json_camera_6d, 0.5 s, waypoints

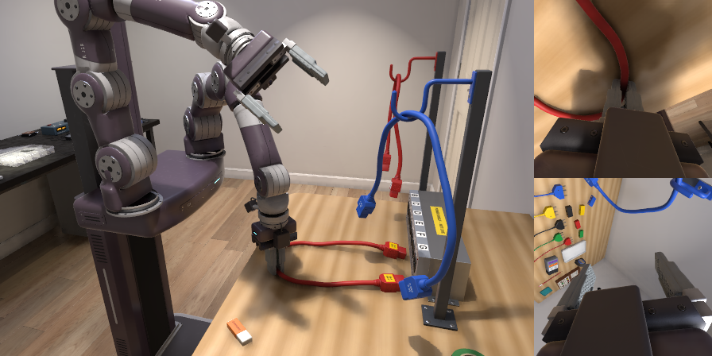R 47 -121 568, 66 66 -35, 70 -71 -3, 94. L 21 213 878, 4 93 37, -89 21 -41, 11. Base. Camera 540, -3 -93 -37
{"right": {"position": [0.047, -0.121, 0.568], "rotation": [0.271, 0.224, 0.936, 0.700, -0.713, -0.033], "gripper": 0.094}, "left": {"position": [0.021, 0.213, 0.878], "rotation": [0.458, 0.314, -0.831, -0.888, 0.206, -0.411], "gripper": 0.011}, "base": [0.000, 0.000, 0.000]}

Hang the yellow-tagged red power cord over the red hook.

{"right": {"position": [0.047, -0.121, 0.567], "rotation": [0.272, 0.224, 0.936, 0.700, -0.713, -0.032], "gripper": 0.094}, "left": {"position": [0.035, 0.154, 0.862], "rotation": [0.355, 0.291, -0.889, -0.922, 0.264, -0.282], "gripper": 0.000}, "base": [0.000, 0.000, 0.000]}
